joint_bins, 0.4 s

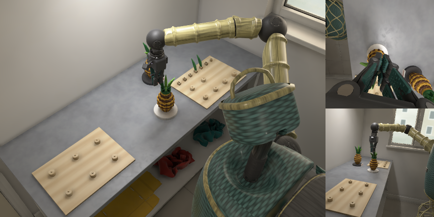R joints 125 45 63 106 -66 -83 -26, 707 -203 1020, 0 1 -100, 98 -19 0, 4. Torso joints 532. Base. Camera -132 499 1997, 51 -45 -73, -66 -75 -1

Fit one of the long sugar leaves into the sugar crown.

124 131 130 129 126 130 128 3 128 128 128 128
